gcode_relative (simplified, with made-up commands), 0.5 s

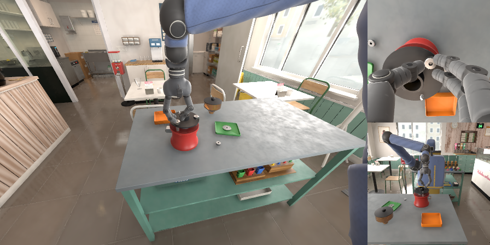R 620 -47 1038, 0 0 -100, 3 100 0, 14, tips 0 -19 177, 15 17 178, -15 17 178. Camera 143 -15 1336, 82 -10 -57, -12 -99 0

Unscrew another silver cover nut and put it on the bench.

G91 G1 X-2.6 Y0.8 Z0.3 A-0.2 B0.4 C-51.2 S13.3
